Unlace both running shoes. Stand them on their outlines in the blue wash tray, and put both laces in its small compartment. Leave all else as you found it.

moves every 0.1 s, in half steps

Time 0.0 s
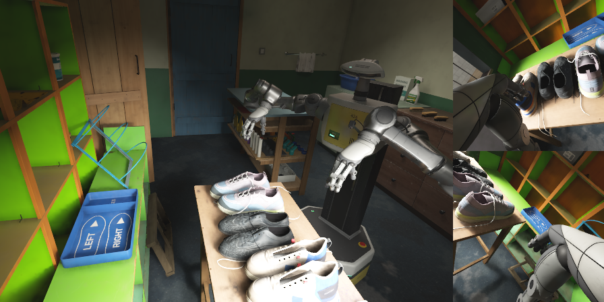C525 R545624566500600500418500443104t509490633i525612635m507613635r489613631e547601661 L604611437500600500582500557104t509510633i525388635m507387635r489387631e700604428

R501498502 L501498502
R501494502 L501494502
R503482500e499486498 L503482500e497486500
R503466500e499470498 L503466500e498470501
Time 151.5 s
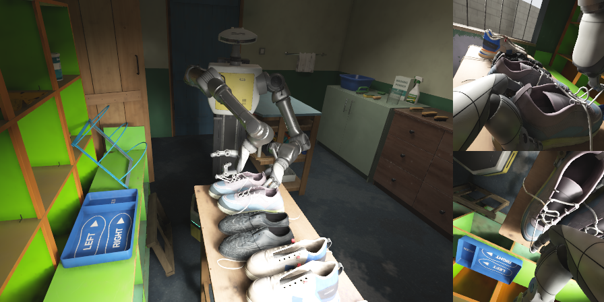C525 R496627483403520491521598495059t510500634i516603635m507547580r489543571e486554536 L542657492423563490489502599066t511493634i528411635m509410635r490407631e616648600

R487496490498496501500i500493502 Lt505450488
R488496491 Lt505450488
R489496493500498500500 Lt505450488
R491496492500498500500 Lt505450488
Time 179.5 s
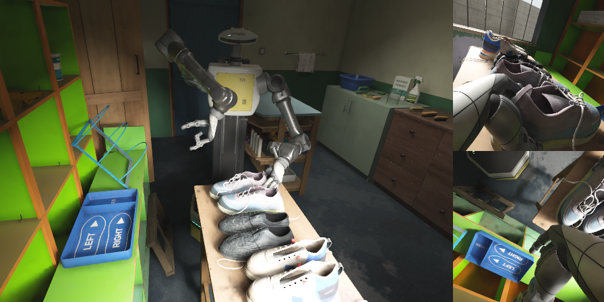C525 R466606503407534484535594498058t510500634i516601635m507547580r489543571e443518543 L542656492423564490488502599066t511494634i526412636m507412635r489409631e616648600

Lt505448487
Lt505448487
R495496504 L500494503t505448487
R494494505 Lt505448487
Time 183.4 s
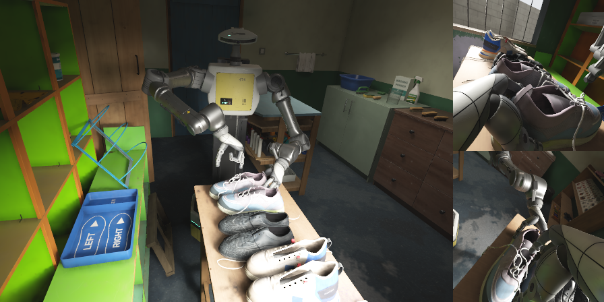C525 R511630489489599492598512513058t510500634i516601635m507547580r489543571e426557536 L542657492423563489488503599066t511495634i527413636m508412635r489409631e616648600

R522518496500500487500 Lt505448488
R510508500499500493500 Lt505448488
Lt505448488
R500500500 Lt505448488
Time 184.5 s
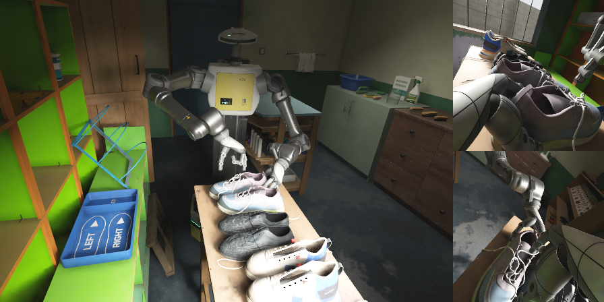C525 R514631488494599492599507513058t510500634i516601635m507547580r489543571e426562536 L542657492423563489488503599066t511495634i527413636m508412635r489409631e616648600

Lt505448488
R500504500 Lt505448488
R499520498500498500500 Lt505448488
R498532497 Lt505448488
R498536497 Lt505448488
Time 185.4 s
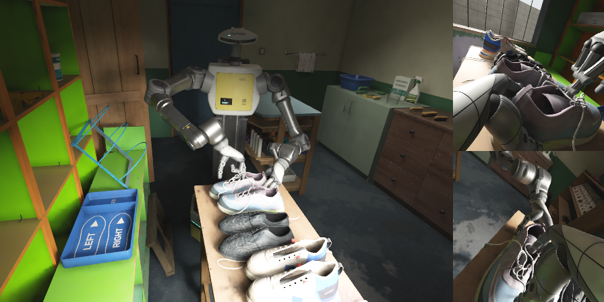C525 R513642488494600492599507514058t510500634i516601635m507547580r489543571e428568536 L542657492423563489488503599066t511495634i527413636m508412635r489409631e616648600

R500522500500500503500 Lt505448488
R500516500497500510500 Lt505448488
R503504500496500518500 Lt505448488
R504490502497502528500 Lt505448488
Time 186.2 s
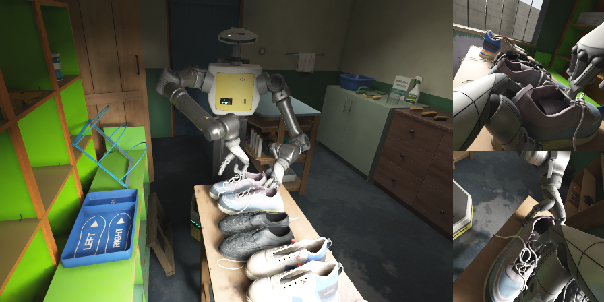C525 R513640488462592488591539512058t510500634i516602635m507547580r489543571e444555532 L542657492423563489488503599066t511494634i527413636m508412635r489409631e616648600

R510480503492504539500 Lt505448488
R512480503494502541500 Lt505448488
R515480503495502539500 Lt505448488
R515482503495502539500 Lt505448488
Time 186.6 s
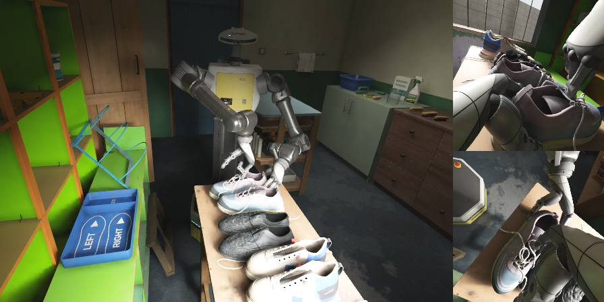C525 R514636488438577486577563507058t510500634i516602635m507547580r489543571e461547532 L542657492423563489488503599066t511495634i527413636m508412635r489409631e616648600

R512482503494502538500 Lt505448488
R511482504494502538500 Lt505448488
R508480504495502539500 Lt505448488
R504480502495502539500 Lt505448488
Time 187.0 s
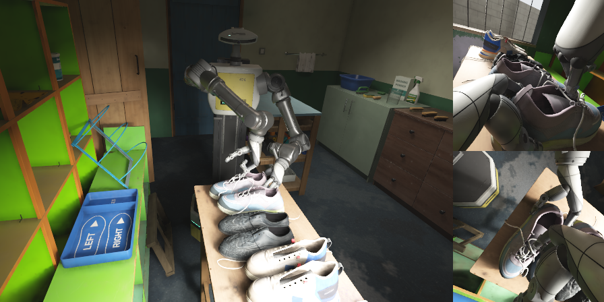C525 R516631489419557484557582503059t510500634i516603635m507547580r489543571e479545535 L542657492423563489488503599066t511494634i527413636m508412635r489409631e616648600

R500480500494502538500 Lt505448488
R496480501494502535500 Lt505448488
R490478500497502528500 Lt505448488
R477476500 Lt505448488
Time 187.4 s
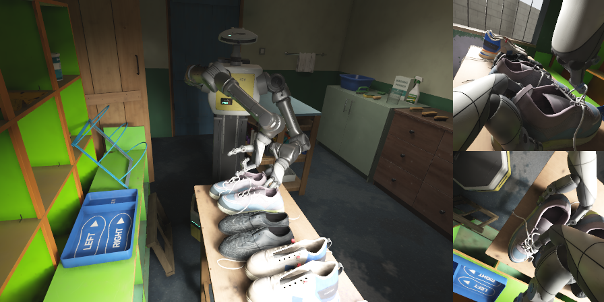C525 R515626489408535484536593499059t510500634i516604635m507547580r489543571e491548538 L542657492423563489488503599066t511494634i527413636m508412635r489409631e615648600

R466474499498500501500i500497501 Lt505448488
R460474501499500493500i500496501 Lt505448488
R464478500499500493500i500494501 Lt505448488
R480488500i500495501 Lt505448488
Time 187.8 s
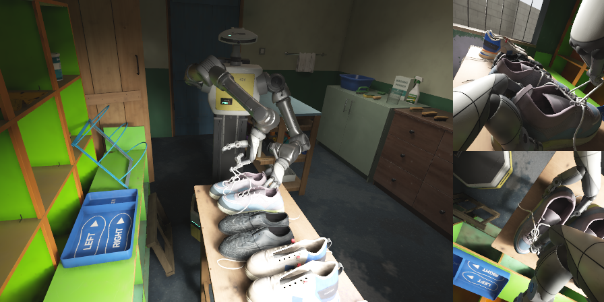C525 R508621489409537483538593499059t510500634i516603635m507547580r489543571e484541537 L542657492423563489488503599066t511494634i527413636m508412635r489409631e616648600

R493496501502500499500 Lt505448488
Lt505448488
Ri500498500 Lt505448488
Lt505448488
Lt505448488
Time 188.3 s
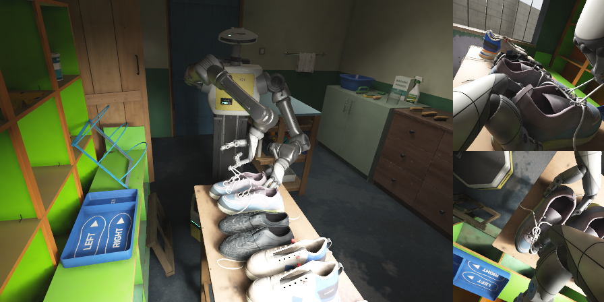C525 R508621489409537484538592500057t510500634i516600636m507547580r489543571e483540537 L542657492423563489488503599066t511494634i527413636m508412635r489409631e616648600

R497498500i500499500 Lt505448488
R494498499i500500499 Lt505448488
Lt505448488
Lt505448488
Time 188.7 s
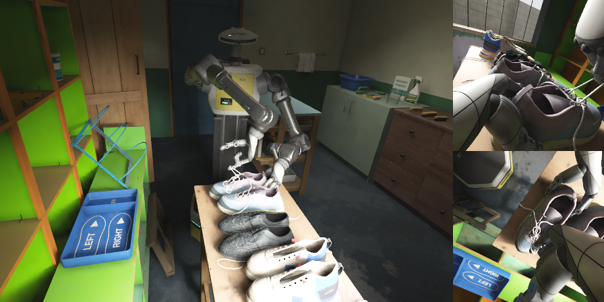C525 R507621488409537484538592500058t510500634i516601635m507547580r489543571e483540537 L542657492423563489488503599066t511494634i527413636m508412635r489409631e616648600

Ri500500501 Lt505448488
Rt500499500i500497501 Lt505448488
R496500501501500494500t500502500i500492501 Lt505448488
R492498499501498484500t501504500i500495500 Lt505448488
R488498497503498478500t501504500i500496500 Lt505448488
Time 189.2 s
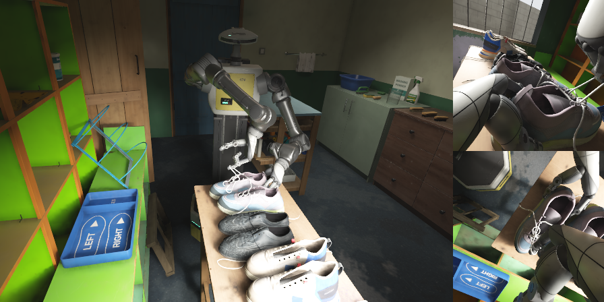C525 R507621488411542483542591500054t511502634i516596636m507547580r489543571e480539537 L542657492423562489488503599066t511495634i527413636m508412635r489409631e615648600

R486498498503498478500t501503500i500496500 Lt505448488
R486500498503500478500t501503500i500495500 Lt505448488
R489500499504500479500t501504500i500495500 Lt505448488
R489500499504498479500i500495500 Lt505448488
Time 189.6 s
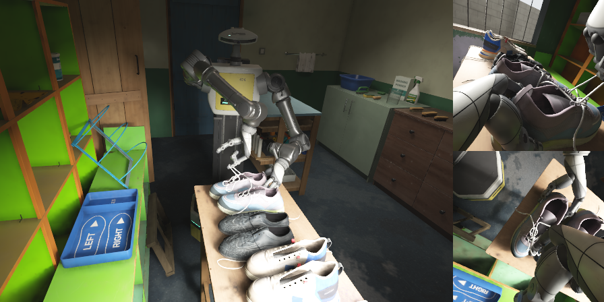C525 R505621488418556484556583502048t511506634i516593635m507547580r489543571e469536535 L542657492423563489488503599066t511494634i527413636m508412635r489409631e616648600

R489502499502498480500t501504500i500495500 Lt505448488
R489502499502500480500t501504500i500495500 Lt505448488
R490500500504500482500i500495500 Lt505448488
R492500499502498480500t501503500i500495500 Lt505448488
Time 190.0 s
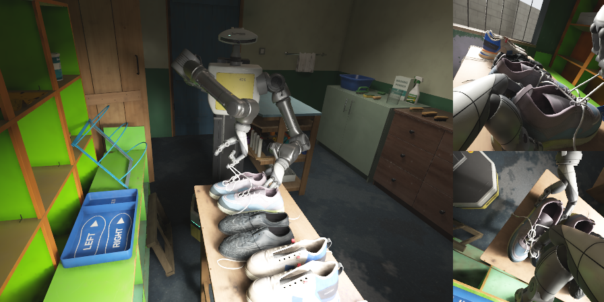C525 R503622487427567484567574505042t512510634i516589635m507547580r489543571e460536535 L542657492423563489488503599066t511495634i527413636m508412635r489409631e616648600

R492502499502498480500t500503500i500495500 Lt505448488
R492500499504500482500i500495500 Lt505448488
R492500499504500482500t500502500i500495500 Lt505448488
R493500501502498480500t500502500i500495500 Lt505448488
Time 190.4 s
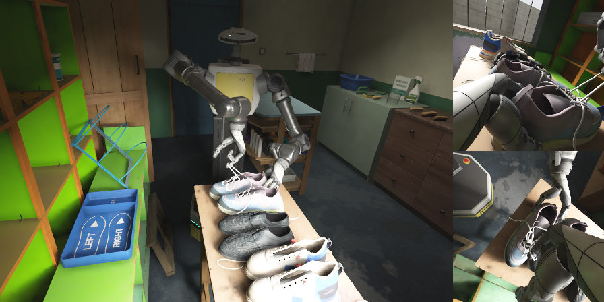C525 R503623487437576485576565507037t512513634i516586635m507547580r489543571e451537535 L542657492423563489488503599066t511494634i527413636m508412635r489409631e616648600

R492500499502498480500t500502500i500495500 Lt505448488
R492498499504500482500t500502500i500495500 Lt505448488
R493498498503500485500t500502500i500495500e473510501 Lt505448488
R494498499503500488500t500503500i500494500 Lt505448488
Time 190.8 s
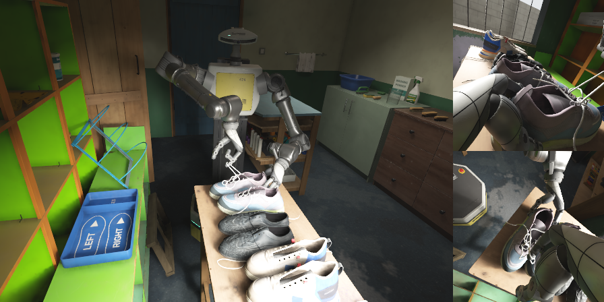C525 R502623487447584486584554509033t513515634i516582636m507547580r489543571e443539535 L542657492423563489488503599066t511495634i527413636m508412635r489409631e616648600

R497498500501498489500t500503500i500494500 Lt505448488
R496498501501498489500t500504500i500494500 Lt505448488
R496498501500500490500t500504500i500493500 Lt505448488
R494498499501500492500t501504500i500493500 Lt505448488
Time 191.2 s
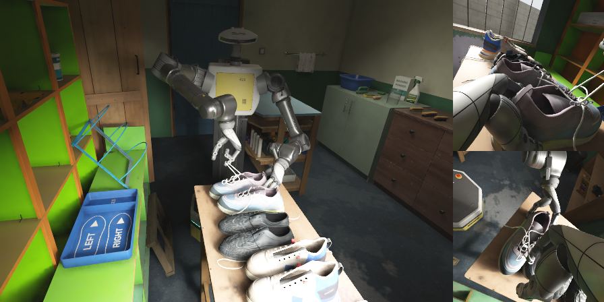C525 R501623487454588486587548510027t513519634i516577636m507547580r489543571e438540536 L542657492423563489488503599066t511495634i527413636m508412635r489409631e616648601

R497496500501500492500t501504500i500493499 Lt505448488
R497496500503500490500t501504500i501492499 Lt505448488
R497496500503500490500t501504500i501493500 Lt505448488
R497498500503498490500t501504500 Lt505448488
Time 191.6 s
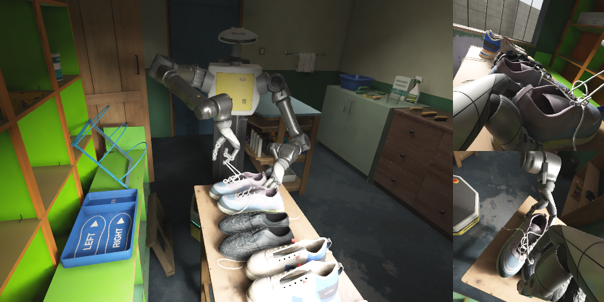C525 R501622487459591488590542510018t514524634i517569636m507547580r489543571e434542536 L542657492423563489488503599066t511495634i527413636m508412635r489409631e616648601

R498498501500498490500t501505500i500495500 Lt505448488
R498498501500500490500t501505500i501493499 Lt505448488
R498496501501500489500t501505500i501493499 Lt505448488
R500496500503500490500t501505500i501494500 Lt505448488
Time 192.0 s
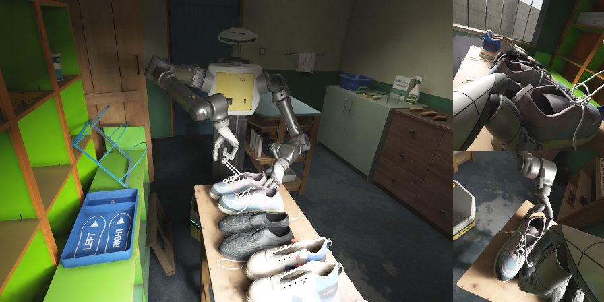C525 R501622487466593488593535511009t515530634i518562635m507547580r489543571e430544537 L542657492423563489488503599066t511494634i527413636m508412635r489409631e616648601

R500496500501500492500t501504500i500495500 Lt505448488
R500498500501500494500t501504500i500495500 Lt505448488
Rt501504500i501494499 Lt505448488
Rt501505500i501494499 Lt505448488
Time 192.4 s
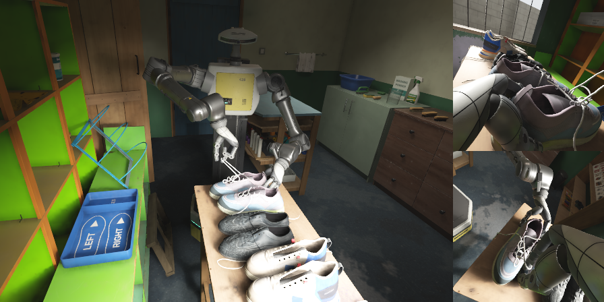C525 R501622487470595489594531512002t516534634i518558636m507547580r489543571e429545537 L542657492423563489488503599066t511495634i527413636m508412635r489409631e616648600

Rt501504500i501494499 Lt505448488
Rt500504500 Lt505448488
Rt500504500i500497499 Lt505448488
Rt501504500 Lt505448488
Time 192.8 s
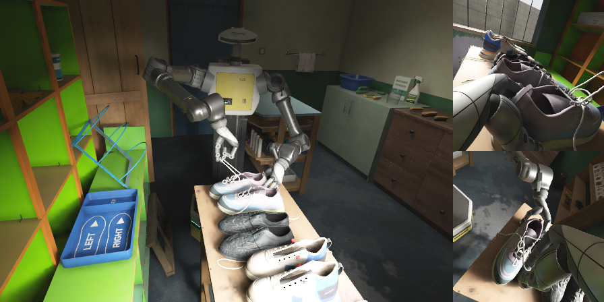C525 R501622487470595489594531512000t517539634i518553635m507547580r489543571e429545537 L542657492423563489488503599066t511494634i527413636m508412635r489409631e616648600

R501498502t501505500 Lt505448488
Rt501505500 Lt505448488
Rt501505500 Lt505448488
R500500500t501506499 Lt505448488
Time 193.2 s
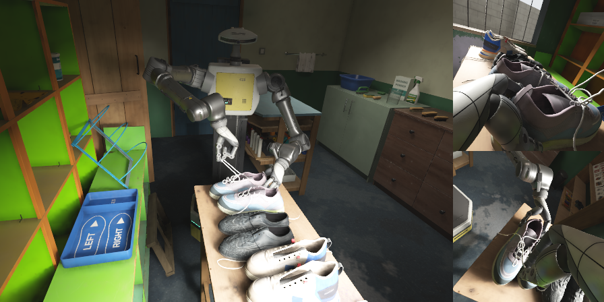C525 R501621487470595489594531512000t517542635i518554635m507547580r489543571e429545537 L542657492423563489488503599066t511494634i527413636m508412635r489409631e616648600

Rt501507499i500501500 Lt505448488
Rt501507499 Lt505448488
Lt505448488
Rt502518493i503482493m500499498r500500498 Lt505448488
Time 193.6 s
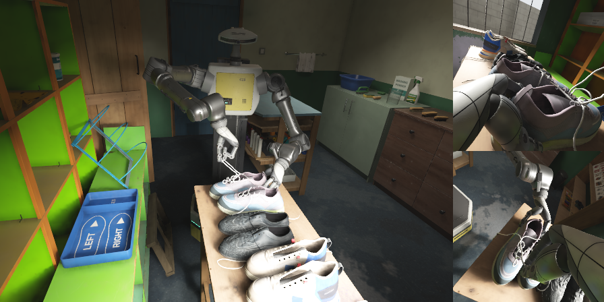C525 R501622487470595489594531512000t518546635i518557636m507548580r489543571e429545537 L542657492423563489488503599066t511494634i527413636m508412635r489409631e616648600

Rt504532483i507466482m500500496r500500497 Lt505448488
R494492502500500497500t506542475i509457473r500500497 Lt505448488
R482478504501498494500t506541475m500500497r500500497 Lt505448488
R471464505501498492500t506541475m500500497r500500497 Lt505448488
